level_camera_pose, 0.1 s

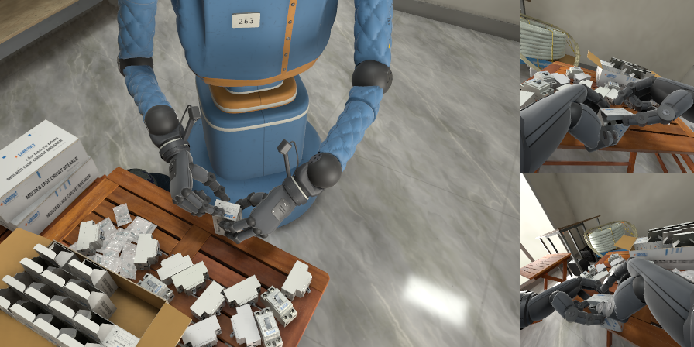R -86 671 471, 77 57 -27, -30 -4 -95, 10, tips 17 27 124, 25 64 125, 6 44 75, -13 40 67. L -62 707 464, -78 58 25, 30 0 95, 30, tips 17 -24 123, 26 -71 124, 6 -71 124, -13 -42 57. Camera 764, 0 77 64, 100 0 0
R479668368577557473470496405010t500500500i500500500m500500500r500500500 L485677366422558525530500595030t500500500i500500500m500500500r500500500

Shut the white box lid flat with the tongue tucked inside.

R479669368577558473470496405009t499501500i501500500 L485677366422558525530500595016t501488497i500506499m500506499r500501500
